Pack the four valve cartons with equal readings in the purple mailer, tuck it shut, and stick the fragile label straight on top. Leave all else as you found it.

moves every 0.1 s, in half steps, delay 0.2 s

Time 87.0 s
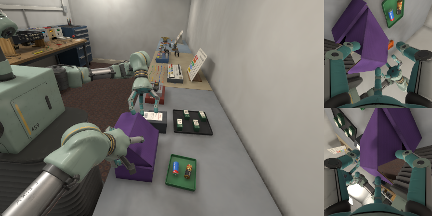C532 R478603349515572567405529490093t500446647i546527647m452527646e434576249 L493596388512582444596476484092t500555647i547473647m454474647e454578480

R496496498480488516500m503500501 L558520462538494518500
R498496498480488516500 L558520462538494516500
R498498500480490518500 L558522462538494516500
R498498500480490518500 L556522462538492518500
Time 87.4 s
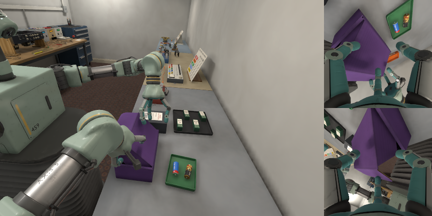C532 R478602349503580559403518481093t500446647i547527647m453527647e440570255 L503600383503593463598490483092t500555647i547473647m454474647e464567461

R496498500480490518500m503500500 L554528460536492518500
R498498500480490516500m503500499 L548538458536494516500
R498498500480490516500 L532560454532494514500
R498498500480490516500 L514578452526496512500
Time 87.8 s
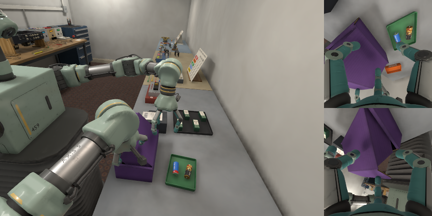C532 R477603348490587549404503474092t500446647i547527647m453527647e445564262 L513606376493599486599505486092t500555647i547473647m454474647e469559435

R498498500482490514500 L498586460520496508500
R498498502486492512500 L488580472514498504500
L486560486
R496498502496498502500 L486540496
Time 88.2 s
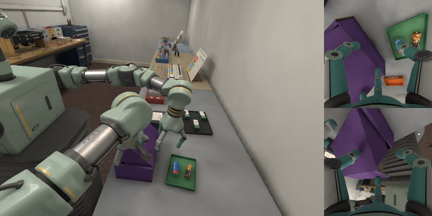C532 R477603347478590538406491468092t500446647i547527647m454527646e449560268 L515621368486599500599514490092t500555647i547473647m454474647e470565416

L490520500
Lm500499500
R498498502 Lm500498500
Rm501499501
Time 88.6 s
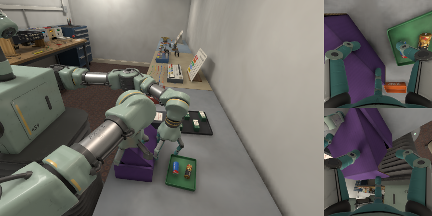C532 R477603347477590536406489467092t500446647i547527647m454528646e449559269 L513627367486599501599514490092t500555647i547473646m453474647e470568416

hold
L496498502500500500500m500497500
hold
R496500504500500494500t500508500i492496500m507495500 Lm499497500
R496504504498500482500t500511500i489494500m510493500
R498508504496500472500t500511500i489494500m505496500 Lm499497500
R502508504492500466500t500512500i490494500m498500500
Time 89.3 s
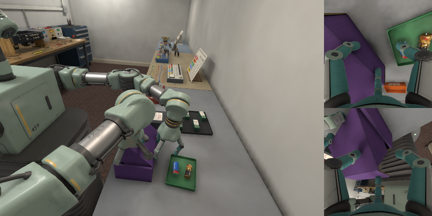C532 R477603348483592536406495467079t500454647i540523647m456526647e449559268 L513627367486599501599514491092t500555647i547473646m454474647e470568416

R504508504488502468500t500504499i496498499m505496499
R504508506486502470500t500503499i495497499m508494499
R504506508486502472500
R504504508486502474500e502476512 Lm499496499
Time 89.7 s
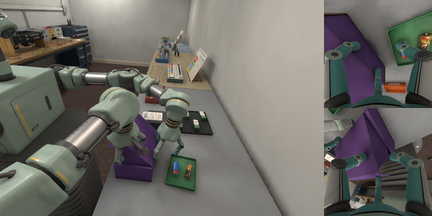C532 R478605348501596530406511467069t500460646i533519646m457527646e447557267 L513627367486599501599514491092t500555647i547473646m454474647e470568416

R506504506486502478500
R504500504490502486500
hold
hold
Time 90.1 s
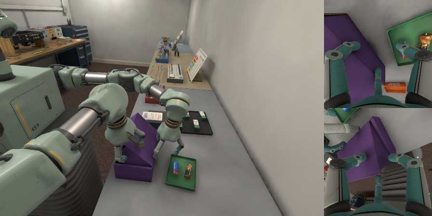C532 R479606348512596523408520467066t500461646i531518646m460525646e447553269 L513627367486599501599514491092t500555647i547473646m454474646e470568416

R498498502500500500500 L496498502500500500500m499496500
hold
Lm498496501
hold
hold
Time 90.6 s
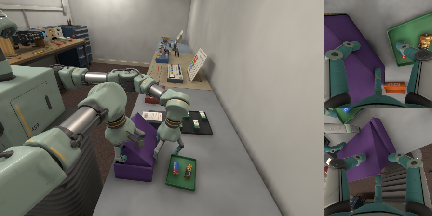C532 R479606348512596523408520467065t500461646i531518646m460524646e447553269 L513627367486599501599514491093t500555647i547473646m453473647e470568416

Lm499496500
R500498500500500502500
R500500500504502506500
R502500502502502504500
R502502504498502496500
R504502506490502486500
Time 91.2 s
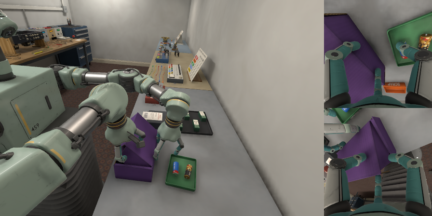C532 R479606348510596525407518467065t500461646i531518646m460524646e447554268 L513627367486599501599514491093t500554647i547473646m453473647e470568416

R506502506488504482500 L496498502m499497499
R506500506488504480500
R506502506488506482500
R506502506488506482500 Lm499497500
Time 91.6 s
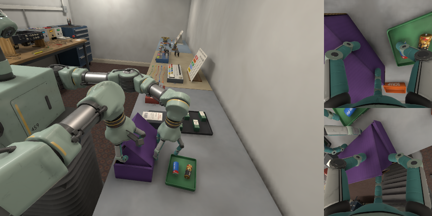C532 R480606349521596518409526467064t500461646i531518646m462524646e448551271 L513627367486599501599514491092t500554647i547473646m453473646e470568416

R506500508488506482500
R504500506490504486500
R502500504
hold
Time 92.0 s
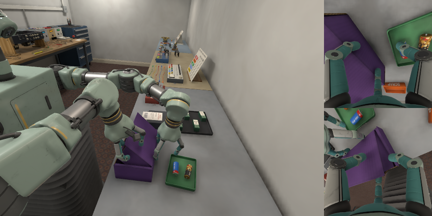C532 R481606349530595512411532468064t500461646i531518646m463524646e449548274 L513627367486599501599514491093t500554647i547473646m453473647e470568416

hold
R498498500506500508500 Lm500497500
R494498498510498516500
R492496496514496522500
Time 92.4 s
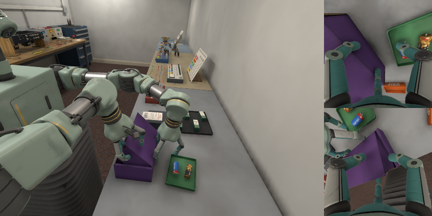C532 R481606349529595512411532468064t500461646i531518646m463524646e449548274 L513627367486599501599514491093t500554647i547473646m453473647e470568416

R492496494514496520500
R498498498506498508500
R502500502496502496500
R504502506488502486500
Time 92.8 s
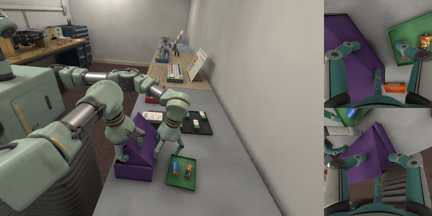C532 R480606349518596520408524468064t500461646i531518646m461522646e448552270 L513627367486599501599514491092t500554647i547473646m453473647e470568416

R504500506488504482500
R504500506490504482500
R502500506492504486500
R502500504494504492500
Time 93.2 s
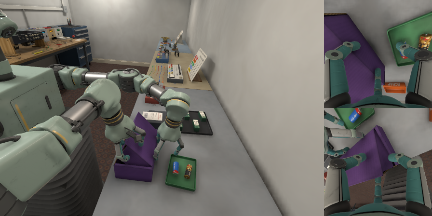C532 R481606349527595514410530468064t500461646i531518646m462523646e449549273 L513627367486599501599514491092t500554647i547473646m453473647e470568416

Lm499498500
hold
hold
hold
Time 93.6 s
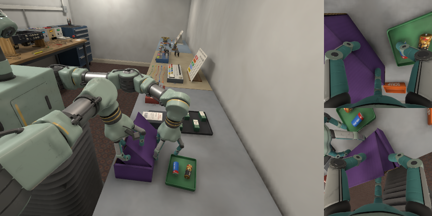C532 R482606349531595511411532468064t500461646i531518646m462523646e449548274 L513627367486599501599514491092t500554647i547473646m453473647e470568416

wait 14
Lm500497499
hold
hold
R488502502494500494500
R480506504492502488500 Lm499497500
R476512504490502486500
R482516504494502488500
R486518502494502492500 Lm499498501
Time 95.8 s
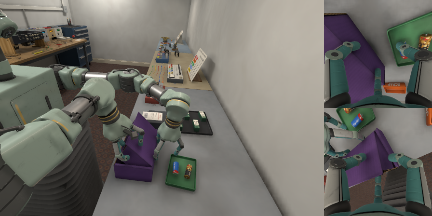C532 R479608350536593507413536467063t500461646i531518646m462522646e449546276 L513627367486599501599514491092t500554647i547473646m453473646e470568416

R486522502496502492500t500507499i495497499m507496499
R486524502494502492500
R488524502494502492500
R490524502494502492500m504495500
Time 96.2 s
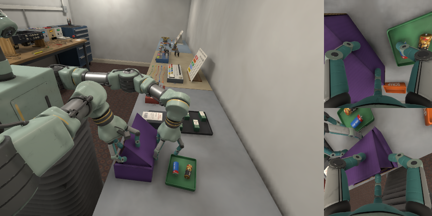C532 R477611350542591504415541467059t500462646i528516645m464522646e451546278 L513627367486599501599514491093t500554647i547473646m453473647e470568416

R490524500494502492500
R494518500
R496510500t500503500m503495499 Lm500498500
hold
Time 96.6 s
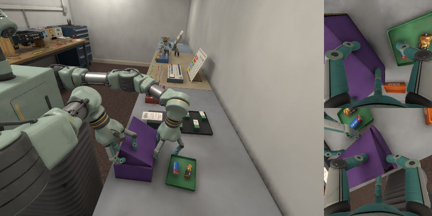C532 R476614350547589501417544466055t500464645i526515645m466521646e452547281 L513627367486599501599514491093t500554647i547473646m453473647e470568416

Lm501498499
hold
R498504500498502502500t500502500m502497499 Lt500496500i496502500m503500500
R486508500492504504500t500501500m501499500 Lt500488500i489506500m510505500
R476514502486506510500t500499500i501500500m499501500 Lm511506500
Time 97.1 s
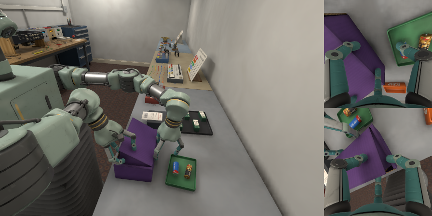C532 R476615350547588501417545466055t500464646i526515645m466521646e453547282 L513627367486599501599514491092t500554647i547474646m453473646e470568415

R474512500486506522500t500498500i502501500m498501500 Lt500488500i489506500m510506500
R482504500492504532500t500499499i504502500m497501500 Lt500488500i490506500m510506500
R486500498496502538500t500498499i504503500m496502500 Lt500488500i490506500m510506500
R486500498498500540500t500494500i511507501m494503500 Lt500488500i490506500m510506500
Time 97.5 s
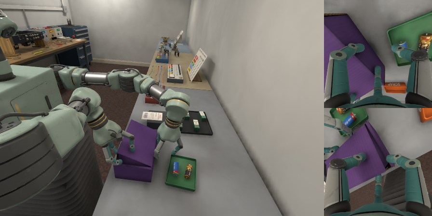C532 R472617350540591494413536466060t500460646i527515645m464522646e454546286 L513627367486599501599514491067t500541647i536480647m464479647e470568416

R486502498496500540500t500494500i510506501m497501500 Lt500495500i491505500m510506500
R488502500494500538500t500495501i509505501 L498494502t500495500i496502500m504503500
R492504502492500538500i505503501 L504484504t500496500i496502500m504503500
R494506502492498538500t500499501 L512468508t500495499i496502499m504502499
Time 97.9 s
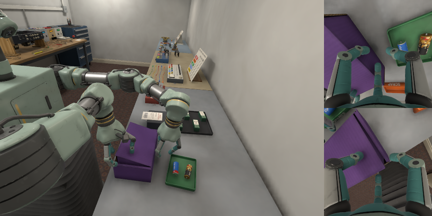C532 R470617349514599491406510466077t500451646i538522646m460524646e455547286 L513627367486599501599514491040t500529647i524486647m476486647e470568416

R496508502494498536500 L510450520t500498500i498501500m502501500
R498508502496498530500t500502501 L506436530
R498506502496500524500 L500436536
R498506502496500520500t500504500 L498446532
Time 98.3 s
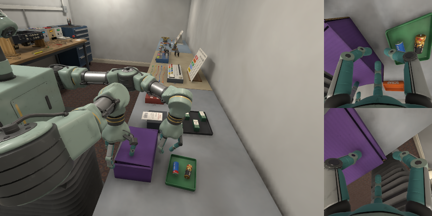C532 R469618349493599487407489466081t500449647i540523647m459524646e457549290 L516619370486599501599514491034t500525646i522488646m478487646e470563415

R498506502498500516500t500504500 L496464522
L496478512
R496508500498498508500t500503500
R494506500498498506500
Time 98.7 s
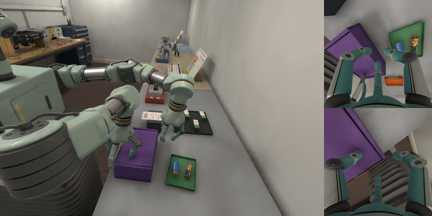C532 R469619350485598486408481466079t500451647i540523647m459524646e457550291 L516612374486599501599514491034t500525647i522488647m478487647e469558418

R494494500 L498498502
R492474500
R496436500t500502500
R496406500t500499500
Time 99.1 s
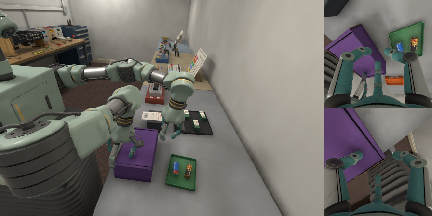C532 R469618350483597486408479466078t500453647i540523647m459524646e457549292 L516612375486599501599514491034t500525647i522488647m478487647e469558418

R498424502t500499500
R496462502
hold
hold
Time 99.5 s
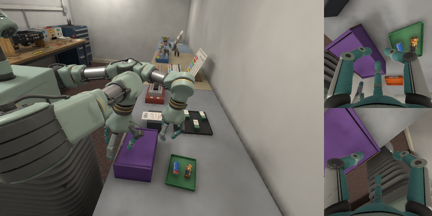C532 R469605350482597486409478466078t500453647i540523647m459524646e454541293 L516611375486599501599514491034t500525647i522488647m478487647e469558418

hold
B499500500
B490501500
B475503501
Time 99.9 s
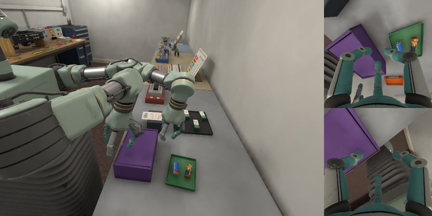C532 R469605349482597485409478466078t500453647i540523647m459524646e454541293 L516612375486599501599514491034t500525647i522488647m478487647e469558418

B460504502
B452505502
B452505502
L494500502 B461504501
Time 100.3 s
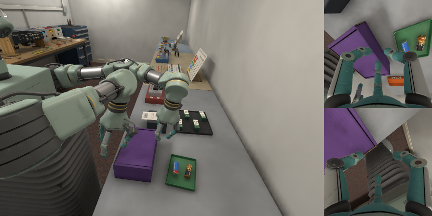C532 R457605352482597485409477465078t500453647i540523647m459524646e440540295 L505612377486599501599514491035t500525647i522488647m478487647e454557422

B476502501
L512510498
hold
hold
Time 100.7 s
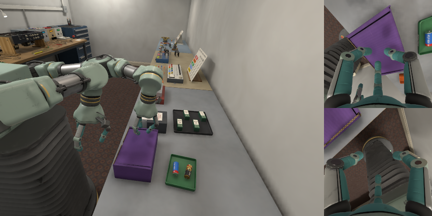C532 R441604355483597485409478465078t500453647i540523647m459524646e429541298 L488611380487599501599513492034t500525647i522488647m478487647e442558422

hold
hold
hold
hold
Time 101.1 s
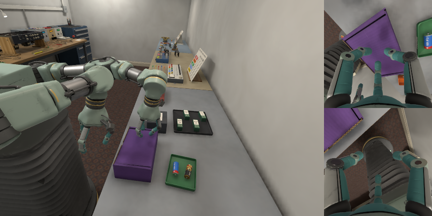C532 R444605354482597485409478465078t500453647i540523647m459524646e430541297 L491612379486599501599514492034t500525647i522488647m478487647e443558423

hold
hold
hold
hold
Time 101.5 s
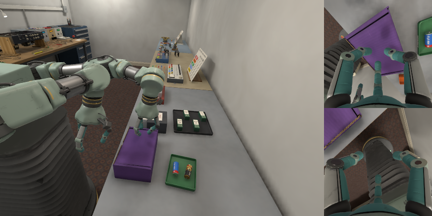C532 R443605354482597485409478465078t500453647i540523647m459524646e429541297 L490612380486599501599514492034t500525647i522488647m478487647e443558423

R520496492502506496500t500503500i497498500m503498500 L490492520500500490500t500501500i501499500
R548494482502512492500t500512500i490494500m510494500 L484490540498500480500
R576494472504518486500t500512500i490494500m510494500 L478484562498498470500
R588492468504522484500t500512500i490494500m510494500 L472482572498498466500
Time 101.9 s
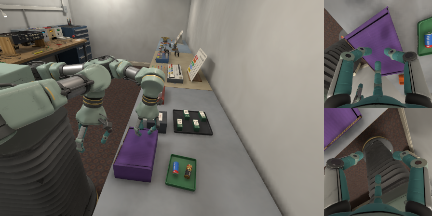C532 R445605353483598486408479467075t500455647i539523647m461523646e429541296 L490611381489599501599511492035t500525647i522487647m478487647e443557431

R596492464506526482500t500512500i489494500m510494500 L468480580498498462500
R600490462506526482500t500505500i495497500m509494500 L466484582496498460500
R604490460506526480500t500505500i495497500m504497500 L466490584496498458500
R604492460506526480500t500501500i499499500 L466496584496498458500
